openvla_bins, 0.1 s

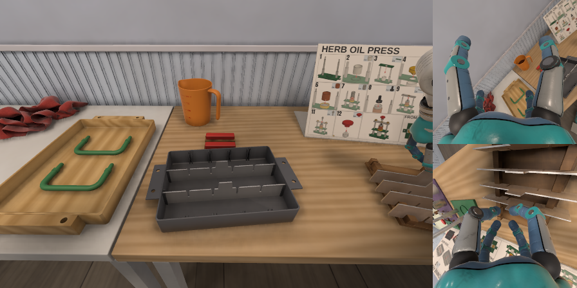R 482 39 385, 49 76 44, -42 -24 87, 24, tips 0 -19 123, 19 0 123, 0 19 123, -19 0 123. L -244 -294 10, 39 -31 87, 92 10 -38, 126, tips 0 73 123, 73 0 123, 0 -73 123, -73 0 123. Base. Head -20 38. Camera 364, 0 -79 -62

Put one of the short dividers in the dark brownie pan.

128 131 130 128 128 128 48 128 128 128 128 128 128 128 128 128 128 128 128 128 128 128 128 128 128 255 128 128 128 128 128 128 128 128 128 128 128 128 128 128 128 128 128
